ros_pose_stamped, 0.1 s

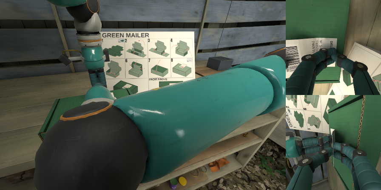R 471 -18 891, 93 0 -38, -38 -1 -93, 0, tips 0 -7 145, 12 6 147, -12 6 146. L 567 -16 873, 8 0 -100, 100 1 8, 0, tips 0 4 144, 12 -2 145, -12 -3 145. Base. Head -20 30. Camera 192 -31 1060, 81 -30 -50, -34 -94 0
right_pose: {position: {x: 0.4709, y: -0.0177, z: 0.8906}, orientation: {x: -0.590, y: 0.584, z: -0.394, w: 0.394}}
right_gripper: {position: 0.0000}
right_thumb: {thumb_x: 0.0000, thumb_y: -0.0070, thumb_z: 0.1447}
right_index: {index_x: 0.0115, index_y: 0.0059, index_z: 0.1468}
right_middle: {middle_x: -0.0115, middle_y: 0.0058, middle_z: 0.1461}
left_pose: {position: {x: 0.5672, y: -0.0163, z: 0.8726}, orientation: {x: 0.704, y: 0.709, z: 0.026, w: 0.028}}
left_gripper: {position: 0.0000}
left_thumb: {thumb_x: 0.0000, thumb_y: 0.0041, thumb_z: 0.1439}
left_index: {index_x: 0.0115, index_y: -0.0018, index_z: 0.1450}
left_middle: {middle_x: -0.0115, middle_y: -0.0029, middle_z: 0.1449}
base: {forward: 0.0000, left: 0.0000, turn_left: 0.000}
head: {pan: -0.349, tilt: 0.526}

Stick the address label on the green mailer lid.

right_pose: {position: {x: 0.4700, y: -0.0174, z: 0.8925}, orientation: {x: -0.592, y: 0.585, z: -0.392, w: 0.391}}
right_thumb: {thumb_x: 0.0000, thumb_y: 0.0046, thumb_z: 0.1389}
right_index: {index_x: 0.0115, index_y: -0.0041, index_z: 0.1418}
right_middle: {middle_x: -0.0115, middle_y: -0.0022, middle_z: 0.1424}
left_pose: {position: {x: 0.5656, y: -0.0157, z: 0.8692}, orientation: {x: 0.705, y: 0.708, z: 0.024, w: 0.025}}
left_thumb: {thumb_x: 0.0000, thumb_y: -0.0055, thumb_z: 0.1396}
left_index: {index_x: 0.0115, index_y: 0.0053, index_z: 0.1424}
left_middle: {middle_x: -0.0115, middle_y: 0.0028, middle_z: 0.1424}
